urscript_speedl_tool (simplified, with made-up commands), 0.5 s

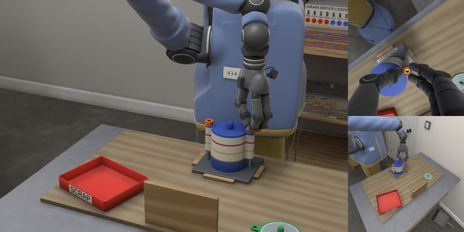R 218 702 1505, 0 100 0, 46 0 -89, 11, tips 0 -17 175, 15 16 177, -15 16 176. Base. Camera 874, 0 41 91, 100 1 0

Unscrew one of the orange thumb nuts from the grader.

speedl(in_tool([0.000, -0.001, 0.000, -0.01, -0.01, -0.07]), a=5)
rq_move(255)
set_thumb([0.000, -0.036, 0.016])
set_index([0.000, 0.030, 0.011])
set_middle([0.000, 0.029, 0.013])
set_base([0.000, 0.000, 0.000])
